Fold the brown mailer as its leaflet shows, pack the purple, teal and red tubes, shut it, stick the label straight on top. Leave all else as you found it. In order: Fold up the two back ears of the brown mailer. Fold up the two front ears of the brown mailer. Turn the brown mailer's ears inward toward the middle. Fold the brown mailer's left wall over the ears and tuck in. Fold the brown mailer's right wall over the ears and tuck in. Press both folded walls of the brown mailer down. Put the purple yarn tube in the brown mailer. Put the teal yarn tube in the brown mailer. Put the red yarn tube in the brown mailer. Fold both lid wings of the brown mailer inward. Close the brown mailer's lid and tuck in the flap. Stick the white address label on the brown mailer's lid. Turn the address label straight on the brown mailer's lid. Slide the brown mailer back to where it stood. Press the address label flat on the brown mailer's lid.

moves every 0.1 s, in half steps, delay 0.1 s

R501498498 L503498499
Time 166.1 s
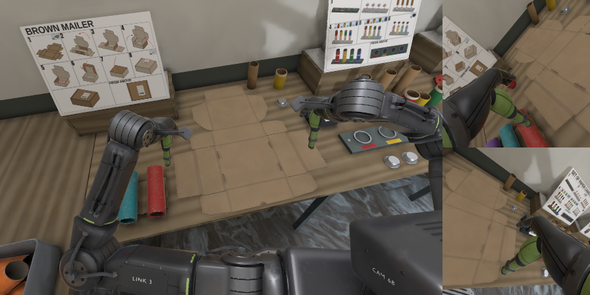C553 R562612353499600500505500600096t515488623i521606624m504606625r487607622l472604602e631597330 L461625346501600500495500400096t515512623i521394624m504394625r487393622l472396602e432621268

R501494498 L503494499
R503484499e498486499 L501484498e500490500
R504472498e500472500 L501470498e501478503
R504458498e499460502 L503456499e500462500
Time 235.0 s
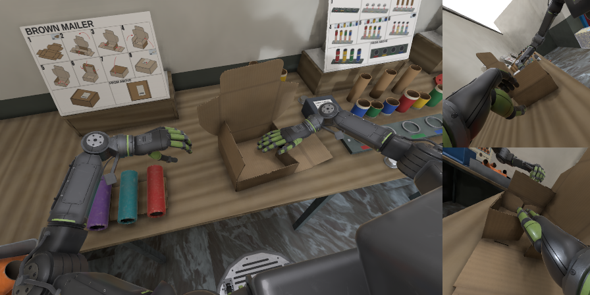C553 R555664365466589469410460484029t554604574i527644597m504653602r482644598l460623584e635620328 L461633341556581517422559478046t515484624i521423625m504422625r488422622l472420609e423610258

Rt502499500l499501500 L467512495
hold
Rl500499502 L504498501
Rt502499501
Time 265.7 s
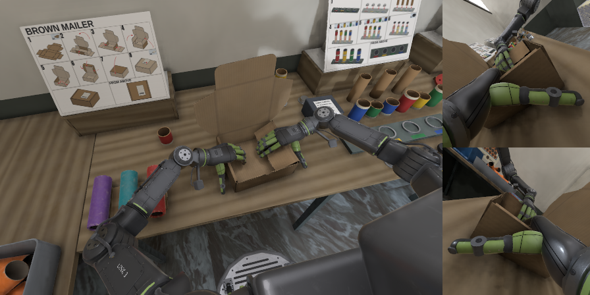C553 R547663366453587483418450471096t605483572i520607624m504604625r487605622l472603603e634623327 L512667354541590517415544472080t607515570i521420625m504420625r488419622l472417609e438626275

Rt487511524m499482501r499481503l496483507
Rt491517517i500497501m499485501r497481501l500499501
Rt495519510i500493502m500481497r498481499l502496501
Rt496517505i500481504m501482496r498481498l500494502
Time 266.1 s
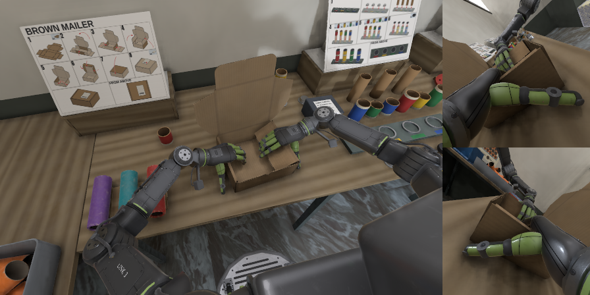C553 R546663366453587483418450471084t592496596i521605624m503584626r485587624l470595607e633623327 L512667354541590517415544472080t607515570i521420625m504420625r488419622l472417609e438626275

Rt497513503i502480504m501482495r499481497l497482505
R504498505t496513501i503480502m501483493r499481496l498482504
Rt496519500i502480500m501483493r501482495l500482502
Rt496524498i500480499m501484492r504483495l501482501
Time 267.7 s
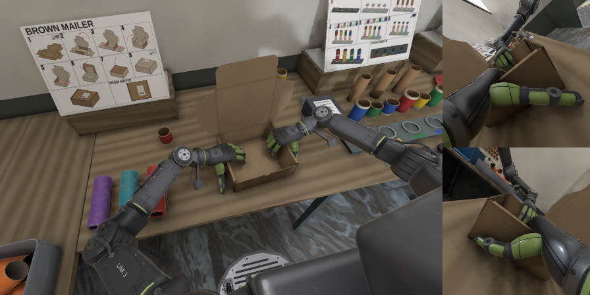C553 R546663365454587481419450470012t589510597i520536613m506538604r490537605l476550609e633623328 L511667354541590517415544472080t607515570i521420625m504420625r488419622l472417609e438626275

hold
L500526493
Rt503504497l502496497
Rt504500497l503496497
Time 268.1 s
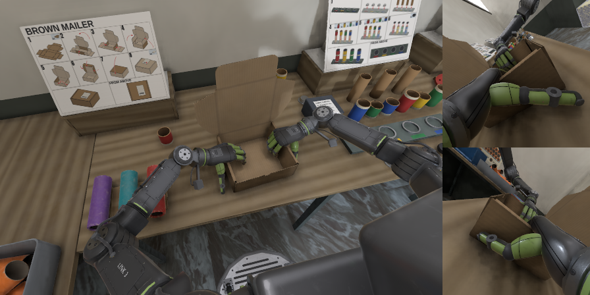C553 R547663365453586482420450468006t590516595i519536612m506538603r490536604l477545606e633623328 L511667354541590517415544472080t607515570i521420625m504420625r488419622l472417609e438626275

Rt506497497l503496496
Rt505497497i499496497r501497497l502497496
Rt508500492i501502498m499496491r500496493l501501498
Rt503502496m498494489r500494491l503496495
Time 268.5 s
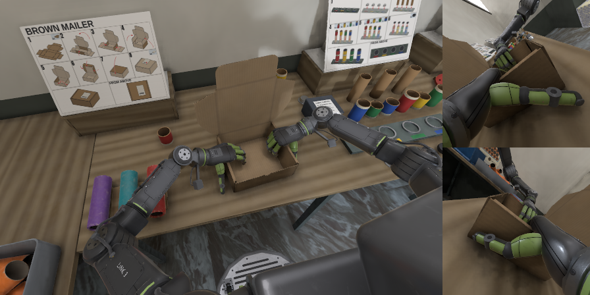C553 R546663366453586482419450470010t597510591i519533610m506536601r491534602l478541602e633623327 L511667354541590517415544472080t607515570i521420625m504420625r488419622l472417609e438626275

Rt501506497r499491488l503495495
Rt500510498r499491487l503495494
Rt499512498r499491487l503497495
Rt496512500l504498495
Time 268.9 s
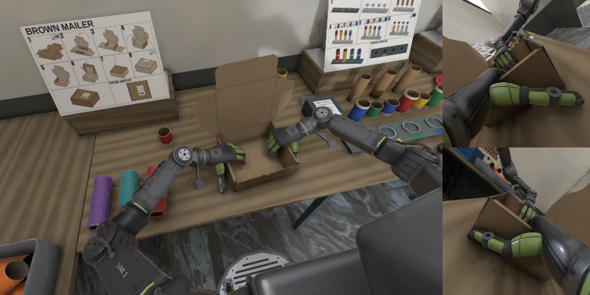C553 R546663365453586482419450470007t600513587i520536609m505534598r490531598l479536596e633623327 L511667354541590517415544472080t607515570i521420625m504420625r488419622l472417609e438626275

Rt493510504l504499495
hold
hold
hold
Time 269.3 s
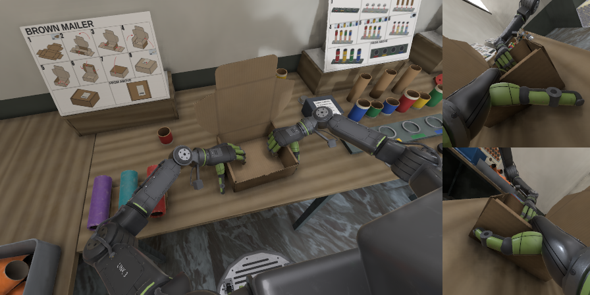C553 R546663365453587482419450468004t598516588i520536609m505533597r490530597l480534592e633623327 L511667354541590517415544472080t607515570i521420625m504420625r488419622l472417609e438626275

hold
R507508507499506497500
R509518508501506496500
R510522507501508496500
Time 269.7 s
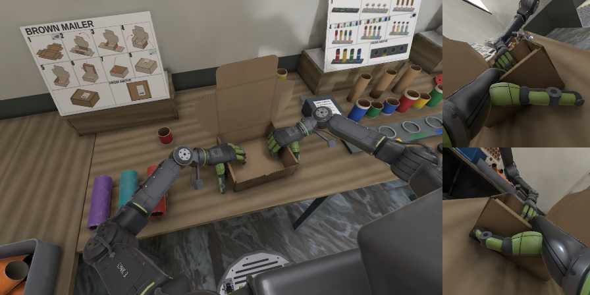C553 R546664365454587483419451468004t598516588i520536609m505533596r490530597l480534592e632623328 L511667354541590517415544472080t607515570i521420625m504420625r488419622l472417609e438626276

R510528507499508494500
R510530507499506494500
hold
Rl503498495
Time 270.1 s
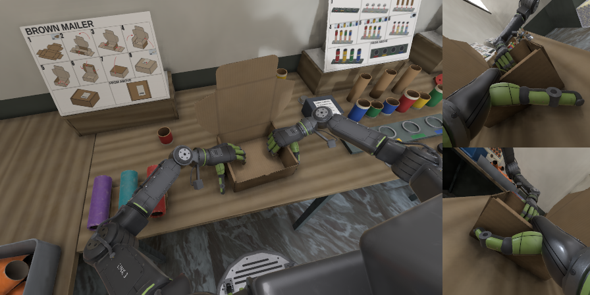C553 R546664366455588484418453468004t598516587i520536609m505534596r490531597l480534592e632623328 L511667354541590516415544472080t607515570i521420625m504420625r488419622l472417609e438626276

Rt499506501
Rt509496491i500504505m500504508r500506508l496509509
Rt516490481i500515510m500511512r500512512l496510509
Rt515486477i500515509m500511512r500512511l496511509
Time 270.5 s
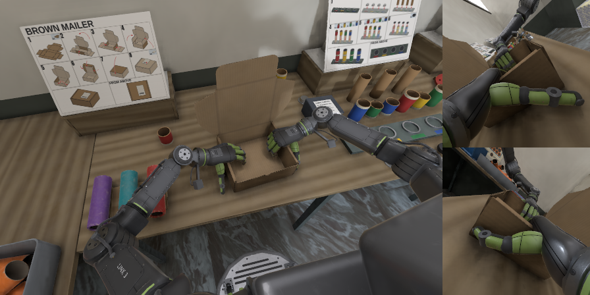C553 R546665366456589486417454468013t607512578i520541614m505538603r490536604l476540597e633623328 L511667354541590516415544472080t607515570i521420625m504420625r488419622l472417609e438626276

Rt505481487i500517508m500513511r500514510l497513507
Rt496480498i500517506m499514510r500515509l498513506
Rt494484504i501518505m500515509r500516508l500515505
Rt495490504i501517503m500516508r499517507l500515504
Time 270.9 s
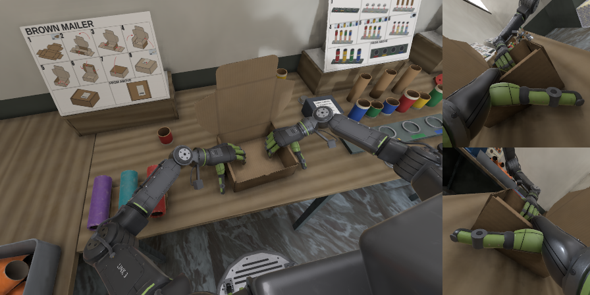C553 R547665366457589487416455469058t609489570i521567624m505558618r490557617l474559606e633623327 L511667354541590516415544472080t607515570i521420625m504420625r488419622l472417609e438626276

Rt497495502i501516502m500517507r499517505l499516503
Rm499517506r498516503l498514502
Rm499514503r499515501l499511501
Rl500507501
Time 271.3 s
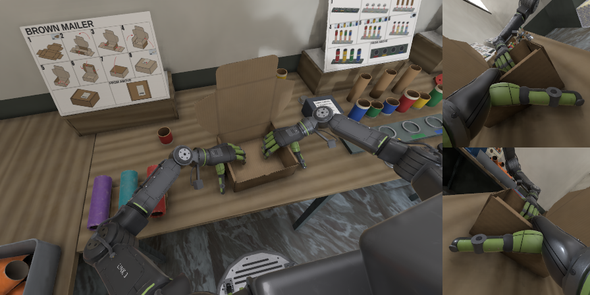C553 R547665366457589487416455469079t607485571i521580626m504578625r488578621l471576609e633623328 L511667354541590516415544472080t607515570i521420625m504420625r488419622l472417609e438626276

Rl500505501
Rl500504501
R506526499l500504500
R501526498
R499522497493502500500
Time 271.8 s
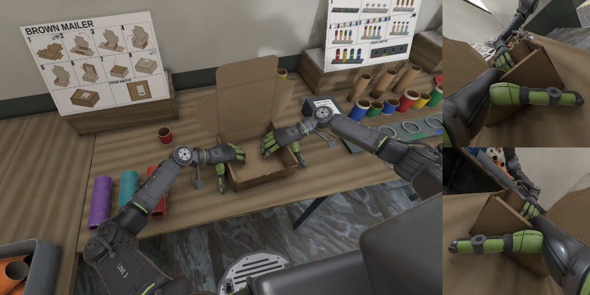C553 R546665366457589487416455469081t607485570i521580626m504580625r488580621l470582609e633623328 L511667354541590516415544472080t607515570i521420625m504420625r488419622l472417609e438626276

R501498498
R501474498493500500500
R500470500e507486504
hold
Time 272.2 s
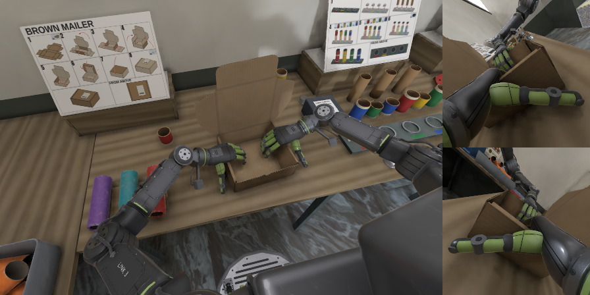C553 R547661366458589485416455470081t607485570i521581626m504581625r488581621l471582609e635621328 L512667354541590517415544472080t607515570i521420625m504420625r488419622l472417609e438626275

Rr499500500
Ri499499499r499499500
R501500498i499498499r499498500
R501508498498502506500i499497499r500497500
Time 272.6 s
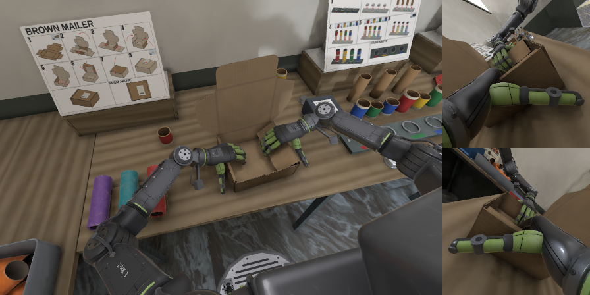C553 R547661366457589485416454470081t607485570i520581625m504581625r487581622l471582609e635621328 L512667354541590517415544472080t607515570i521420625m504420625r488419622l472417609e438626275

R504516498496506509500r500497500
R504514498497504508500i501497500r501497500
Ri501498501
R498500499500500500500i502499502r502499500
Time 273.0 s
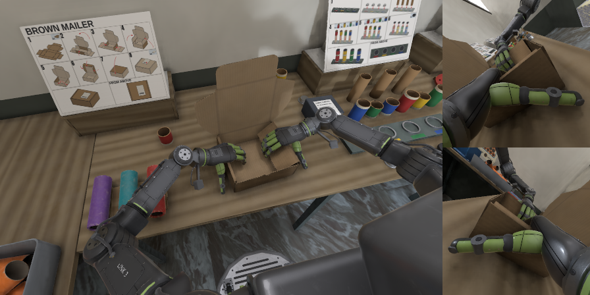C553 R547663366452586484418450473080t607485570i521579625m504581625r487580622l471582609e635623326 L512667354541590517415544472080t607515570i521420625m504420625r488419622l472417609e438626275

Ri502500502r502500500
R500500500t496498506i500493500m500492500r500492500l500492500
Rt488504521i500490501m500491503r497490502l497483500
Rt487514524i500481497m500483495r497490501l498482500
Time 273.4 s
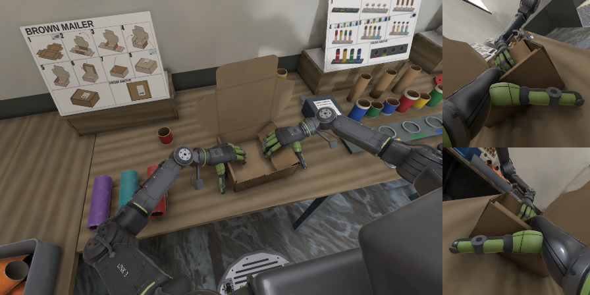C553 R547663366452587484418450473073t603486579i522574627m504575626r487575623l469575609e635623326 L512667354541590517415544472080t607515570i521420625m504420625r488419622l472417609e438626275

Rt487519520i500481496m501483494l499483498
Rt492521511i499482495m501483493l502485497
Rt495515504i499483493m501484491l505486496 L500526493496500495500
Rt497508501i498483492m500485490l506488495
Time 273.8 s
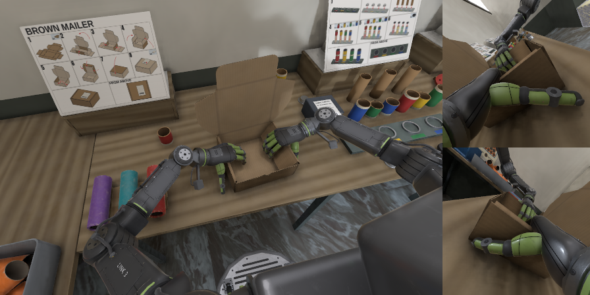C553 R547663366453587485418450473032t590507599i522553622m505554618r486569623l470555607e635623326 L512667354541590517415544472080t607515570i521420625m504420625r488419622l472417609e438626275

Rt496511501i498484491m500486489l506488494
Rt495513501i498485490m501487489l506489493
Rt495513502i499486489m500488488l506490492
hold
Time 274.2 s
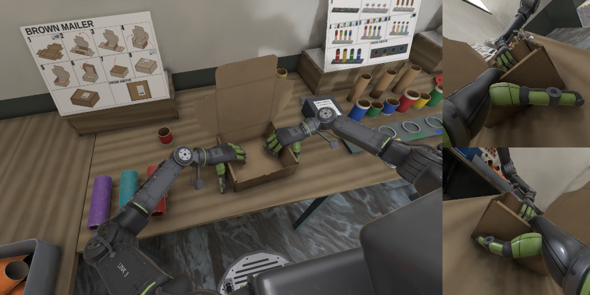C553 R548663366453587484418450472010t589512599i520536612m505538605r486569623l480540598e635623326 L512667354541590517415544472080t607515570i521420625m504420625r488419622l472417609e438626275

Rt500499501i500499496m501490487l506491491
Rt499499502i500502498m502491486l503490490
Rt499503503l501491491
Rt500507501m502494491
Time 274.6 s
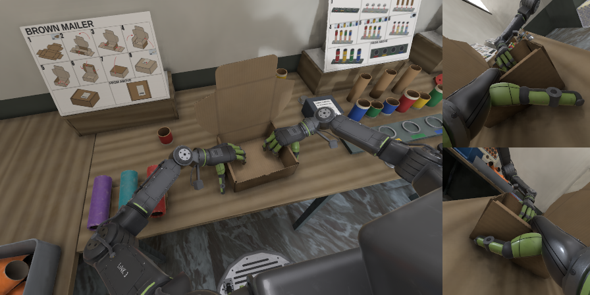C553 R546663365453587483418450472012t590507599i520536609m506533598r486569623l482533592e634623327 L511667354541590517415544472080t607515570i521420625m504420625r488419622l472417609e438626275

Rt509495491i500497495m501495489r502491499l502497493
Rt510493488i500496494m499495489r502483494l502498494
Rt510494488i500497494m498496490r502483493
Rt500499499i500498494m497498491r502484492
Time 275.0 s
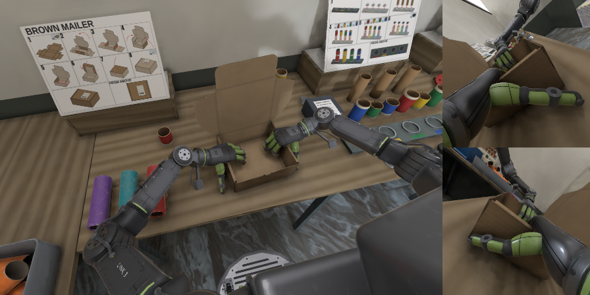C553 R546663365452586484418450472016t601502587i520533602m505532594r488552617l483533588e634623327 L511667354541590517415544472080t607515570i521420625m504420625r488419622l472417609e438626275

Rt495502506i500498494m498499492r502485490l502498496
Rt493503507i500499494m499499493r502486490
Rt496502505i500499495m501499493r502487489l503498495
Ri500499494m503499492r501492491l503499495
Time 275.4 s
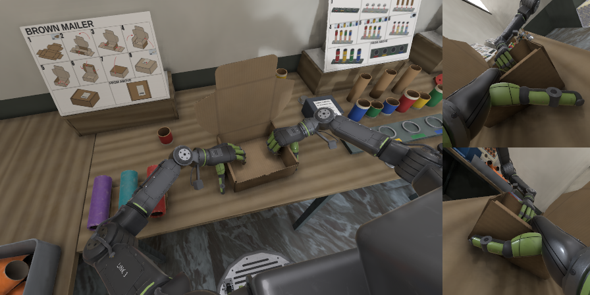C553 R546663365452586484418450473013t594504594i520531596m504534592r490535606l483533588e635623326 L511667354541590517415544472080t607515570i521420625m504420625r488419622l472417609e438626275

hold
hold
Rt499503501i500499496m499498499r500499494
Rt499505501i499499494m499497499l503499496
Rt501505499i499498493m498496498r500499494l503499495
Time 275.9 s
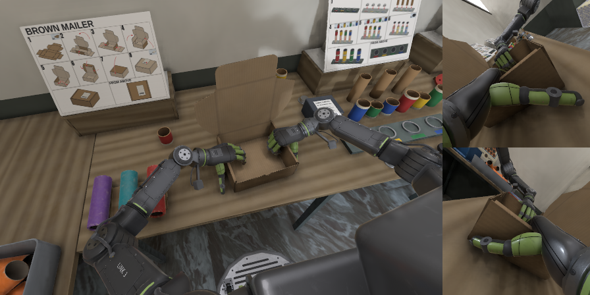C553 R546663365452587484418450472013t594505595i520532592m506534590r491531596l484533586e635623326 L512667354541590517415544472080t607515570i521420625m504420625r488419622l472417609e438626275

R508502503t504505496i498498492m498496497r500499494
R508512503499502497500t506505494i499496491m499496496r500499494
R509520504501502496500t505505494m501498496r500500494l502499498
R509524504502502494500
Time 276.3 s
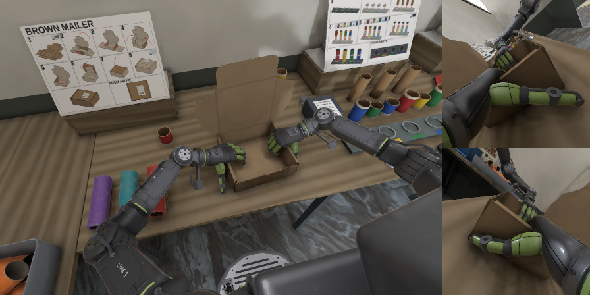C553 R546664365453587484418450472010t598507590i519532589m504532589r491531592l485533583e634624326 L512667354541590517415544472080t607515570i521420625m504420625r488419622l472417609e438626276

R511528502
R511528502t494500507i501498504m501502501r500499494
Rt490499511i501497503m501503501
Rt487498513i501496502m501503501
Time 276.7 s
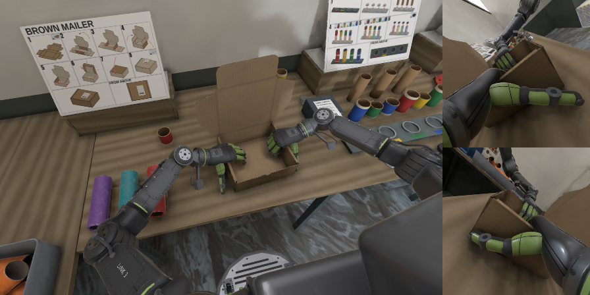C553 R546665366454588487417453471011t598507591i520531591m506533589r491531592l485534583e634623327 L512667354541590516415544472080t607515570i521420625m504420625r488419622l472417609e438626276

Rt489499509i500497500m500501500r500499493
Rt495501504i499497498m500499500 L499526494
Rt508492491i500500505m499502508r499507510l496505508
Rt514486481i501510512m499509512r499510512l494507510
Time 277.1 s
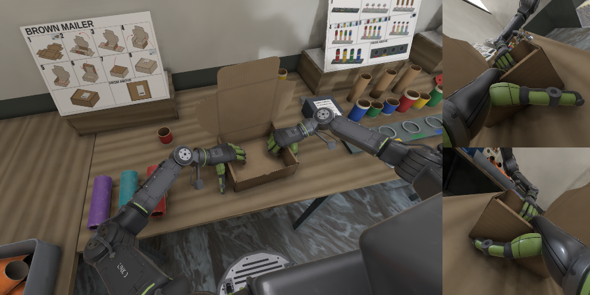C553 R546665366455588487416453471015t591503597i520530594m506535592r491533594l485535584e634623327 L512667354541590516415544472080t607515570i521420625m504420625r488419622l472417609e438626276

Rt514484479i501511512m499509512r499511512l494507510
Rt511489478i500512512m500511512r498513510l494509509
R506524499493500500500t508495484i499513510m500512511r498513510l494510508
Rt503497492i500514509m500513510r499514509l495511507
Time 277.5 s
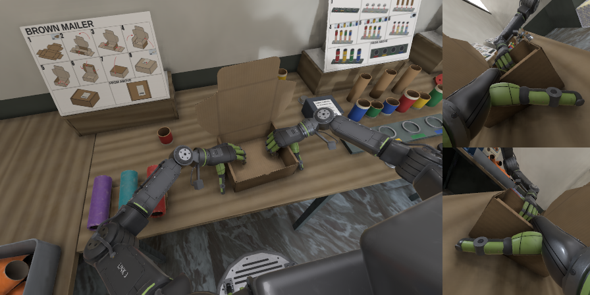C553 R547665366456589488416454471042t607487573i520542609m505546607r489547608l477544597e635623327 L512667354541590516415544472080t607515570i521420625m504420625r488419622l472417609e438626276

Rt499496498i500515508m499514509r500516507l497513506
R504524498t497494500i500516507m499515508r500516506l499514505
Ri500517506m499516507r500517505l501515504
Rt499499501i500514504m500515505r499515504l502512502
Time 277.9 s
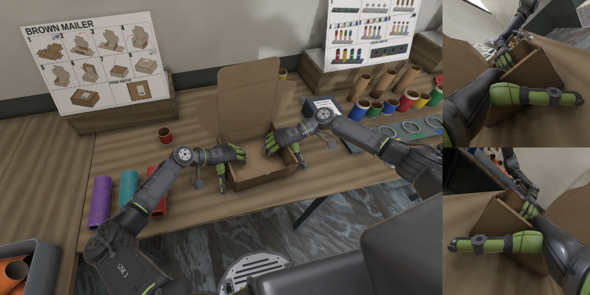C553 R547665366456589488416455471064t607484569i520562619m504565619r488567618l473561605e635623327 L512667354541590516415544472080t607515570i521420625m504420625r488419622l472417609e438626276

Rt500500501i501510503m500511504r499511503l502509502
Ri501507503m500508504l501506502
Ri500505502l500505502
Ri500505502r500501500l499505501
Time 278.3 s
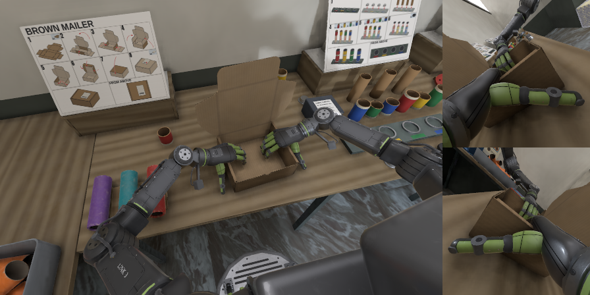C553 R547665366456589488416455471078t607485571i521576624m504580625r487580622l474573608e635623327 L512667354541590516415544472080t607515570i521420625m504420625r488419622l472417609e438626276

R501526496493500500500l499506501
R498518496494500498500l499506501
R501490496l500505501
R502470497l500503500
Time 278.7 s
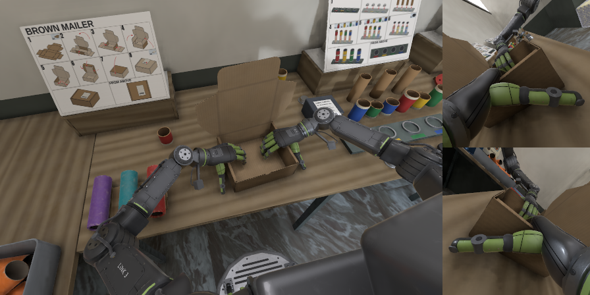C553 R547665366457590488415456471080t607485571i521580625m504581625r487581622l472581609e635622327 L512667354541590516415544472080t607515570i521420625m504420625r488419622l472417609e438626276

R498472499
hold
hold
hold
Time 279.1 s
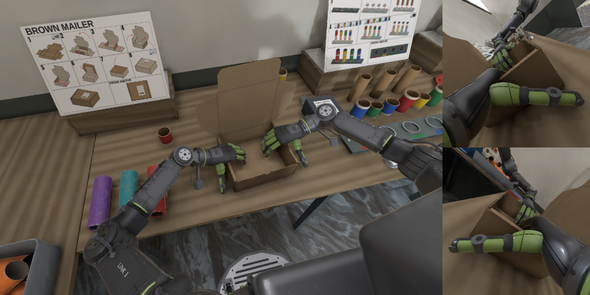C553 R547661366457589486415455472080t607485571i521580625m504581625r487581622l472583609e636621327 L512667354541590517415544472080t607515570i521420625m504420625r488419622l472417609e438626275

R501468503501500496500e508476510 L497490493494500498500e493488500
R503438507503500492500e512458515 L496454492494502501500e482468505
R506432506506500484500 L499422494496502502500e480458508
R510442499507500478500 L498414492496500507500e481452514
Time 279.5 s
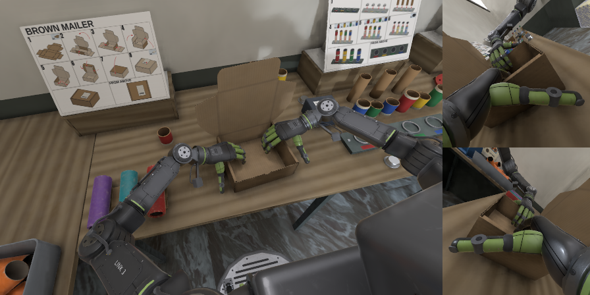C553 R547653367461591487414458472080t607485571i521580625m504581625r487581622l472583609e638614330 L511661353539591514414542472080t607516570i521420625m504420625r488419622l472417609e435620277

R513450499508500477500 L494428491493500517500e482444519
R514456500509500475500 L489444491490502527500
R513462502509500472500 L488454489488500533500
R513464502510500471500 L489458491490500534500
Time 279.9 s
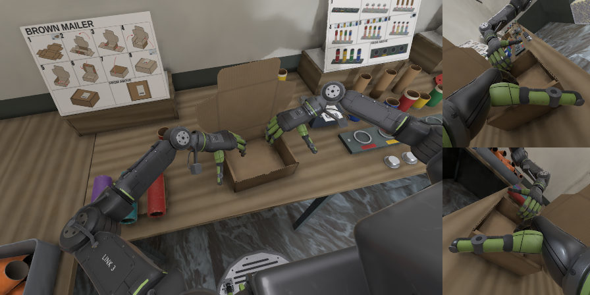C553 R551643368478597493407477470080t607485571i521580625m504581625r487581622l472583609e638605333 L508647352525597508408526470080t607516570i521420625m504420625r488419622l472417609e432608281

R513464499510500471500 L489458491490500534500
R511466498509500472500 L488462489489500531500
R507478500507500483500 L493476493494500520500
L498490496497500508500
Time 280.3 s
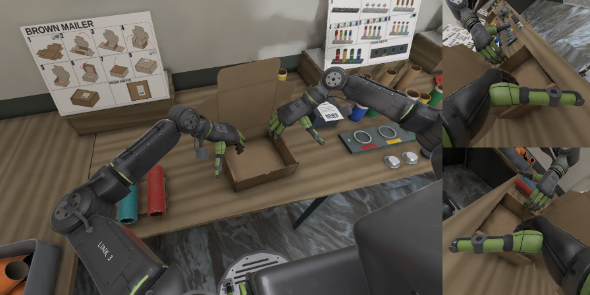C553 R554636368500600500405500469080t607485571i521580625m504581625r487581622l472583609e637597336 L505639350500600501405501469080t607516570i521420625m504420625r488419622l472417609e433598287

hold
hold
hold
hold
R501498496
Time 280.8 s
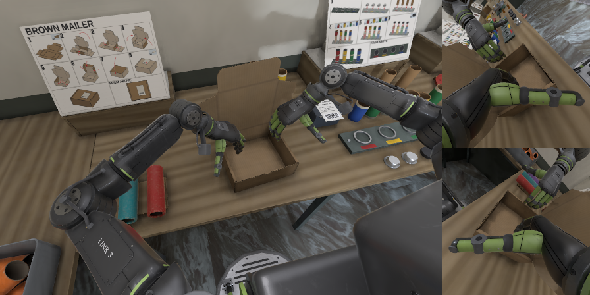C553 R554636368500600500405500469080t607485571i521580625m504581625r487581622l472583609e637597336 L505639350500600500405500469080t607516570i521420625m504420625r488419622l472417609e433598287

R502498494 L502500497
hold
L501498498
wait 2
R500518493500498500500t476496527i500495500m500495500r500495500l500495500 L502518494t476503528i500505500m500505500r500505500l500505500
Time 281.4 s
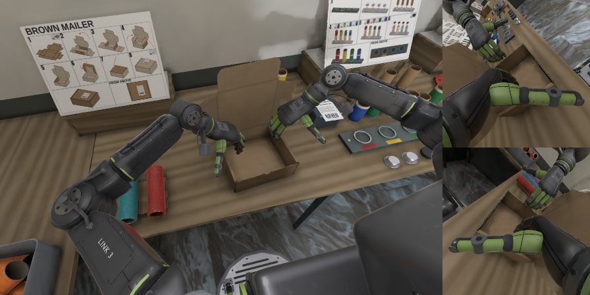C553 R554636368500600500405500469080t607485571i521580625m504581625r487581622l472583609e637597335 L505639350500600500405500469080t607516570i521420625m504420625r488419622l472417609e433598287

R501538488t445501547 L502540489t445498547
R499550490t417514547i500495500m500495500r500495500l500495500e501518496 L501550491t417485547i500505500m500505500r500505500l500505500
R501552496t432518526e501516496 L499552497t432482526r500503500l500503500
R501554498 L500552500t461483508
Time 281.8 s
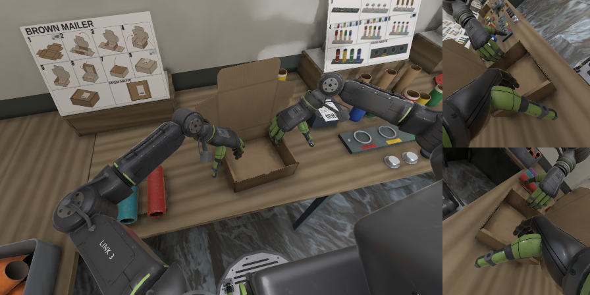C553 R554646366500600500405500468066t528494624i521575625m504575625r487575622l472577609e637601334 L505649349500600500405500469065t528506623i521425625m504426625r488425622l472423609e433603286

R499550497t487513500m500499500 L499550497t487485501
R501528496t497513500 L501528498t497487500
R501508496t499513500 L501508498t500488500
R501498498t500514500 Lt500488500
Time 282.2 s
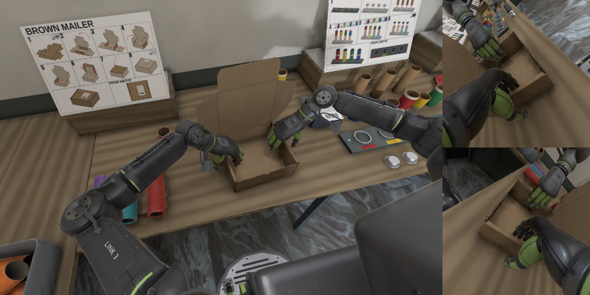C553 R554653366500600500405500468050t515510624i521574625m504574625r487575622l472577609e637604334 L505656349500600500405500469048t515489624i521426625m504426625r488425622l472424609e434606285

Rt500506500i500497500m500499500 L499498497t501489499i500506499m500503499
Rt501518498i500490498m500495499 Lt500496500i500501500m500500501
Rt500506500i500498500m500499500 Lt500489498i500505499m500503499
Rt500501500i500504500m500502500 Lt499500500i500497500m500498500
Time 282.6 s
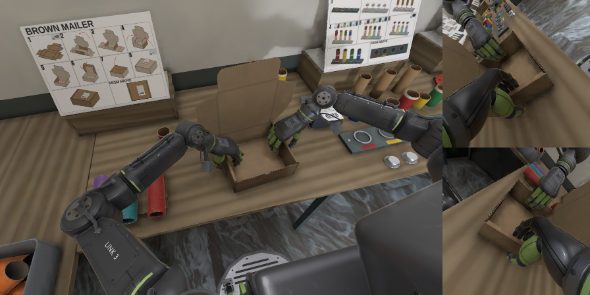C553 R554653366500600500405500468029t515525624i521568625m504571625r487575622l472577609e637604334 L505656348500600500405500469036t515479624i521429625m504427625r488425622l472424609e434606285

R500498500t500494501 Lm500499500
Li500496501
Rt500498500
hold
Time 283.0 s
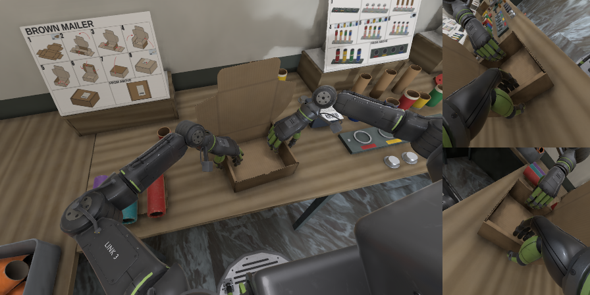C553 R554653367500600500405500468040t515519624i521574625m504574625r487575622l472577609e637604334 L505656348500600500405500469039t515480624i521426626m504426625r488425622l472424609e434606285

hold
Rt500505500i500496500m500495500r500494500l500495500 Lt500496501i500506500m500505500r500506500l500505500
hold
Ri500496500m500495500r500494500l500495500 Lt500495500i500506500m500505500r500506500l500505500
Rt500504500i500496500m500495500r500494500l500495500 Lt500494500i500506500m500505500r500506500l500505500
Rt500504500i500496500m500495500r500494500l500495500 Lt500495500i500506500m500505500r500506500l500505500
